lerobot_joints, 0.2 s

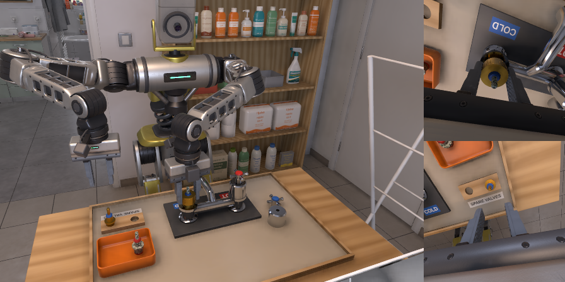R joints 122 59 -124 105 -76 81 -135, 430 -301 995, 0 0 -100, -10 -100 0, 36. L joints 97 -10 -108 55 -73 78 67, 490 -87 931, 0 0 -100, -9 100 0, 40. Torso joints 412. Base. Camera 1138 -274 1437, -84 33 -44, 35 94 2
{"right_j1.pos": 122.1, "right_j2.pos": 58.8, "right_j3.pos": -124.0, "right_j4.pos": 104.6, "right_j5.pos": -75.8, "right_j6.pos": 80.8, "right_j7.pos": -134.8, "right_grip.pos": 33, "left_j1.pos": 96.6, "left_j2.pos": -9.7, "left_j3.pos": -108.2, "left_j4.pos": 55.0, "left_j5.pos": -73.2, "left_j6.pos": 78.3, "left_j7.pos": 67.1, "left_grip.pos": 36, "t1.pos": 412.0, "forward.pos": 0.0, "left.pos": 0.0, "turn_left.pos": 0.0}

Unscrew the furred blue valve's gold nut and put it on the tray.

{"right_j1.pos": 122.1, "right_j2.pos": 58.8, "right_j3.pos": -124.0, "right_j4.pos": 104.6, "right_j5.pos": -75.8, "right_j6.pos": 80.8, "right_j7.pos": -134.7, "right_grip.pos": 33, "left_j1.pos": 97.6, "left_j2.pos": -9.9, "left_j3.pos": -109.6, "left_j4.pos": 55.0, "left_j5.pos": -71.4, "left_j6.pos": 77.6, "left_j7.pos": 93.8, "left_grip.pos": 0, "t1.pos": 412.2, "forward.pos": -0.2, "left.pos": 0.0, "turn_left.pos": 0.0}
